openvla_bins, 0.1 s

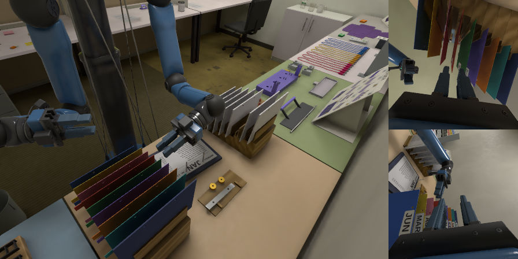R -286 -13 557, 98 -10 18, 5 -73 -68, 32. L -91 60 614, -70 62 -34, 70 55 -45, 20. Base. Camera 656, 5 -73 -68

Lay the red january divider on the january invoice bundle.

128 128 128 128 128 128 87 126 129 127 128 128 128 55 128 128 128
